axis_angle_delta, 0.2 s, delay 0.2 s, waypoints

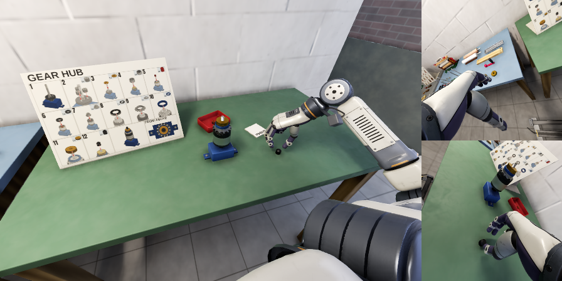R 345 -502 891, 0 0 -100, 76 65 0, 29, tips 15 25 125, 24 68 126, 7 69 125, -10 40 66, -21 40 59. L 376 499 1090, 0 0 -100, -100 0 0, 96, tips 15 12 123, 21 -106 124, 4 -106 125, -13 -107 122, -28 -104 102. Base. Head -36 41. Camera 119 -49 1292, 62 -44 -65, -58 -81 0

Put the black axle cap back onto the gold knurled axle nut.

right position: -0.2 -0.1 -0.2; gripper: 2.7; thumb: 0.0 0.0 0.0; index: 0.0 0.0 0.0; middle: 0.0 0.0 0.0; ring: 0.0 0.0 0.0; little: 0.1 -0.1 -0.1
left position: 0.0 0.0 0.0
base: 0.0 0.0 0.0
